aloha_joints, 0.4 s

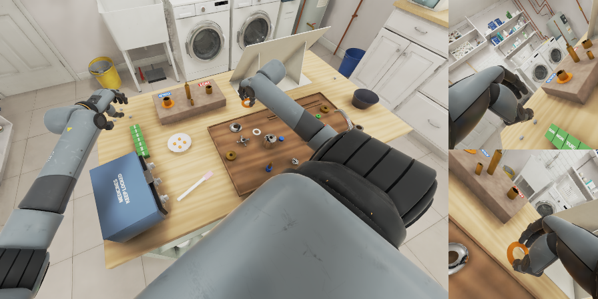R joints -7 45 8 103 33 -63 11, 513 -527 85, 0 -11 -99, 99 -17 1, 36, tips 17 20 123, 26 71 124, 6 74 125, -13 41 62. L joints 50 14 -42 65 47 -29 -5, 745 -79 148, 33 -33 -89, -62 63 -47, 32, tips 17 -23 124, 26 -71 125, 6 -71 124, -15 -71 121. Torso joints 771. Base. Head -40 57. Camera 104 -46 633, 42 -36 -83, -65 -76 0
[0.881, 0.246, -0.736, 1.134, 0.828, -0.514, -0.079, 0.33, 0.017, -0.023, 0.124, 0.026, -0.071, 0.125, 0.006, -0.071, 0.124, -0.015, -0.071, 0.121, -0.117, 0.793, 0.147, 1.801, 0.579, -1.095, 0.200, 0.37, 0.017, 0.020, 0.123, 0.026, 0.071, 0.124, 0.006, 0.074, 0.125, -0.013, 0.041, 0.062, 0.771, 0.000, 0.000, 0.000, -0.703, 0.987]

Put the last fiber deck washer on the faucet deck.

[0.882, 0.247, -0.736, 1.134, 0.831, -0.514, -0.080, 0.33, 0.017, -0.022, 0.124, 0.026, -0.071, 0.125, 0.006, -0.070, 0.125, -0.015, -0.071, 0.121, 0.213, 0.790, -0.004, 1.572, 0.617, -1.143, 0.207, 0.22, 0.018, 0.035, 0.120, 0.026, 0.066, 0.123, 0.006, 0.065, 0.122, -0.013, 0.041, 0.061, 0.771, 0.000, 0.000, 0.000, -0.703, 0.987]
